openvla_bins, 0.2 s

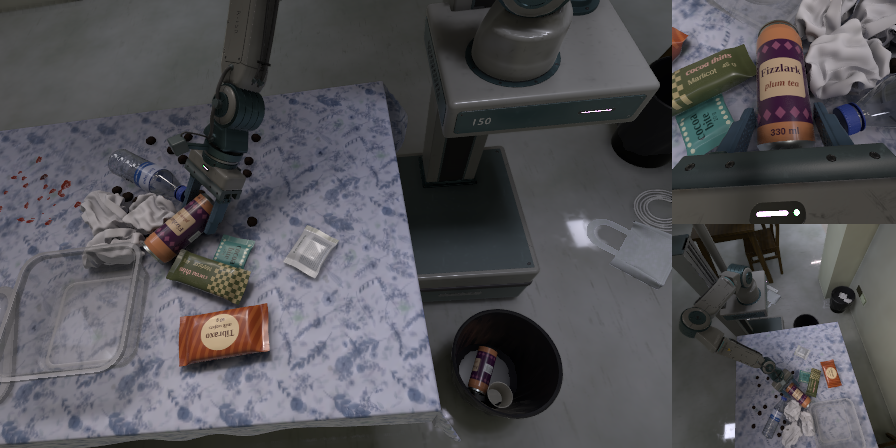R -261 -15 756, -43 81 40, -70 -58 41, 67. Camera 1397, -11 -49 -87

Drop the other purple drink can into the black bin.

128 128 128 128 128 128 146
